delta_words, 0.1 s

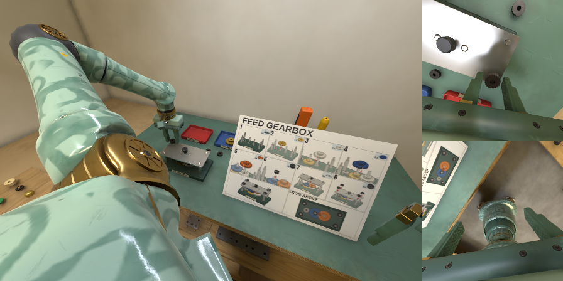R 295 275 41, 0 100 0, 47 0 -88, 110. L -172 424 532, 0 100 0, -97 0 25, 35. Base. Head 62 39. Camera 524, 0 63 78, 100 0 0

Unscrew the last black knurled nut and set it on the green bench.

R right 0 tipaway 0 L down 1 near 1 cw 29 B500500500
